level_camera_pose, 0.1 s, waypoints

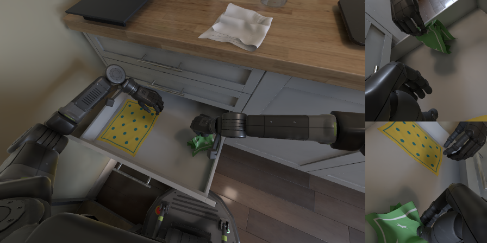R 38 564 231, 5 100 7, -85 0 53, 1, tips 13 35 125, 18 50 125, 4 51 126, -12 48 122, -28 49 109. L -178 541 342, 0 100 -1, -97 0 23, 26, tips 15 -26 124, 21 -67 126, 4 -67 125, -13 -68 122, -27 -70 109. Base. Head 14 46. Camera 1153, -6 88 46, 100 7 0
R509641308505600507415500553001t500500500i500500500m500500500r500500500l500500500 L455635336500600499403500523026t500500500i500500500m500500500r500500500l500500500 B500500500 E500500

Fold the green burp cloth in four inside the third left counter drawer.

R509641309497600496415500553000t504524491i502486494m500493496 L456635335500600500403500524026i500499500 E498501
